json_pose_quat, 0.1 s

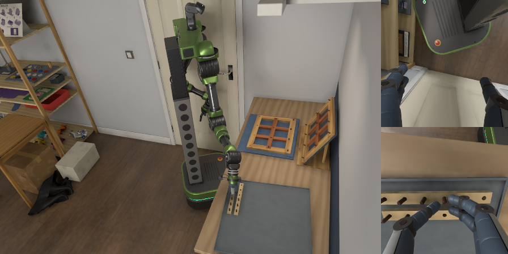R 86 -746 824, 0 1 -100, 32 95 1, 13, tips 0 -16 146, 12 15 146, -12 14 146. L 90 215 684, 7 -3 -100, -92 39 -7, 126, tips 0 75 145, 12 -74 147, -12 -74 147. Base. Camera -142 -1860 2205, 2 80 -60, 98 -13 -13
{"right": {"position": [0.086, -0.746, 0.824], "rotation": [0.001, -0.165, -0.986, -0.004], "gripper": 0.013, "thumb": [0.000, -0.016, 0.146], "index": [0.012, 0.015, 0.146], "middle": [-0.012, 0.014, 0.146]}, "left": {"position": [0.090, 0.215, 0.684], "rotation": [0.021, -0.552, 0.833, -0.031], "gripper": 0.126, "thumb": [0.000, 0.075, 0.145], "index": [0.012, -0.074, 0.147], "middle": [-0.012, -0.074, 0.147]}, "base": [0.000, 0.000, 0.000]}

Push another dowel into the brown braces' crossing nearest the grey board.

{"right": {"gripper": 0.011, "thumb": [0.000, -0.014, 0.146], "index": [0.012, 0.013, 0.147], "middle": [-0.012, 0.013, 0.146]}}
